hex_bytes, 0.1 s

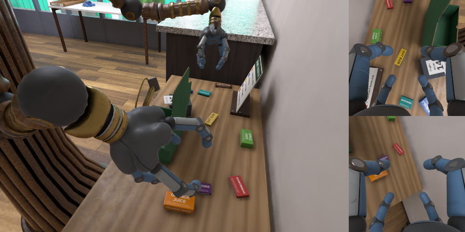R 32 350 302, 66 71 24, 30 5 -95, 106, tips 0 -63 179, 63 0 179, 0 63 179, -63 0 179. L 187 380 923, -7 80 -59, -77 -42 -48, 91, tips 0 55 179, 55 0 179, 0 -55 179, -55 0 179. Base. Camera 1465, 2 60 80, 100 -3 0

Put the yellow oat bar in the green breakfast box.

8497CE86B8087DC7FB74980080080080080080080080080080080080080080080080080080088E800800800800800800800800800800800800800800800
